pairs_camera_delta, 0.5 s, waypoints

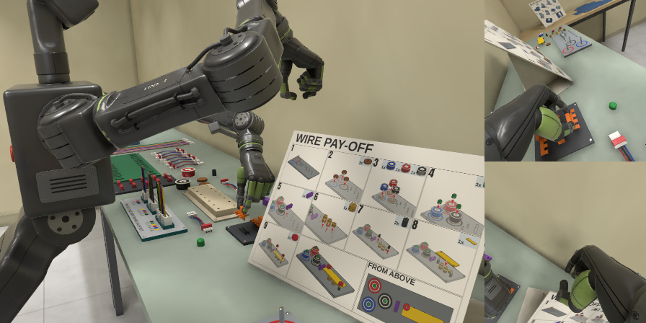R 127 -131 900, 5 97 25, 91 -15 39, 7, tips 17 31 107, 18 62 108, 7 44 74, -10 40 66, -21 39 60. L 4 110 1005, -23 97 11, -43 -20 88, 7, tips 15 -29 124, 17 -58 126, 7 -44 67, -10 -40 59, -21 -40 53. Base. Camera 424, -5 -97 -24

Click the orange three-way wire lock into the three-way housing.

R: position x=+0 y=+0 z=+0 rotation rx=-0.1 ry=+0.0 rz=+0.0 grip=+1 thumb thumb_x=+0 thumb_y=+0 thumb_z=+0 index index_x=+0 index_y=+0 index_z=+0 middle middle_x=+0 middle_y=+0 middle_z=-1 ring ring_x=+0 ring_y=+0 ring_z=+0 little little_x=+0 little_y=+0 little_z=+0 | L: position x=-25 y=-45 z=+20 rotation rx=-0.1 ry=+0.0 rz=+0.1 grip=-7 thumb thumb_x=+2 thumb_y=-18 thumb_z=-6 index index_x=+2 index_y=+18 index_z=-7 middle middle_x=+0 middle_y=+0 middle_z=-4 ring ring_x=-1 ring_y=-2 ring_z=-2 little little_x=+0 little_y=-1 little_z=-2 | base forward=+0 left=+0 turn_left=+0.0
